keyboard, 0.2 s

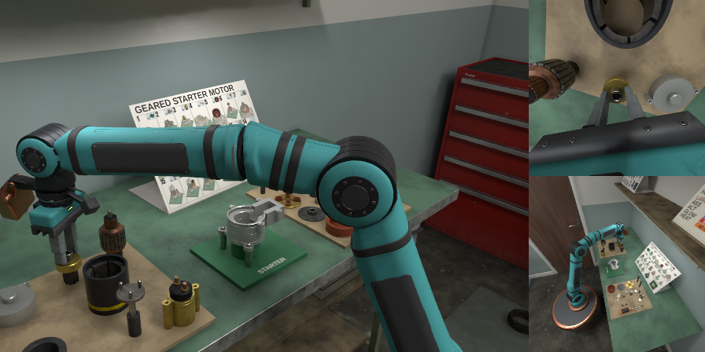R -378 573 799, 0 100 0, -22 0 -98, 29. Base. Camera 654, 2 44 90, 100 -4 0

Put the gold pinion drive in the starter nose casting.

> d1 x20
